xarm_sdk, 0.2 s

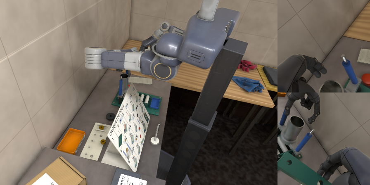R 422 -311 1078, 0 1 -100, 71 71 0, 25, tips 15 24 124, 24 64 126, 7 64 125, -10 43 56, -22 42 51. L 452 -80 1030, -3 -18 -98, -98 21 -1, 71, tips 15 -4 124, 24 -89 126, 6 -90 126, -10 -41 66, -21 -39 60. Base. Camera -123 825 1744, 34 -69 -63, -85 -52 10
right.set_servo_cartesian([422.1, -310.5, 1078.1, 179.9, -0.4, 134.9])
right.set_gripper_position(221)
right.move_thumb(14.5, 23.8, 124.3)
right.move_index(23.9, 63.7, 125.7)
right.move_middle(6.7, 63.8, 124.5)
right.move_ring(-9.9, 43.1, 55.7)
right.move_little(-21.9, 42.0, 50.6)
left.set_servo_cartesian([451.8, -80.0, 1030.0, -179.7, -10.7, -102.4])
left.set_gripper_position(627)
left.move_thumb(14.7, -3.8, 124.4)
left.move_index(23.6, -89.3, 125.5)
left.move_middle(5.8, -89.9, 125.5)
left.move_ring(-10.1, -40.8, 65.6)
left.move_little(-21.1, -38.9, 59.8)
base.move(0.0, 0.0, 0.0)

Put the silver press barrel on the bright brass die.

right.set_servo_cartesian([421.9, -310.5, 1078.7, 179.9, -0.4, 134.9])
right.set_gripper_position(91)
right.move_thumb(15.2, 41.1, 119.3)
right.move_index(22.8, 56.3, 122.9)
right.move_middle(5.8, 54.3, 120.6)
right.move_ring(-10.2, 42.5, 56.0)
right.move_little(-21.5, 42.0, 50.5)
left.set_servo_cartesian([449.5, -78.0, 1056.4, -179.7, -10.6, -108.4])
left.set_gripper_position(426)
left.move_thumb(14.8, -15.9, 124.4)
left.move_index(23.6, -78.3, 125.5)
left.move_middle(5.8, -78.8, 125.5)
left.move_ring(-10.1, -41.1, 65.7)
left.move_little(-20.8, -38.9, 59.9)
base.move(-0.1, -0.2, 0.0)
